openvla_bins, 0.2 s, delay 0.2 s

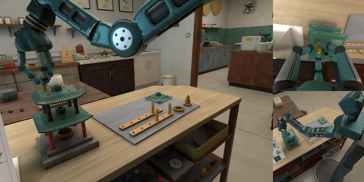R -307 -37 528, 4 95 30, 97 -11 22, 12, tips 0 -14 153, 14 8 152, -11 7 153. Base. Camera 360, -4 -95 -30

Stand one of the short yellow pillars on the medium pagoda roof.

128 128 128 128 128 128 55 128 121 129 134 131 129 121 132 129 128 128 128
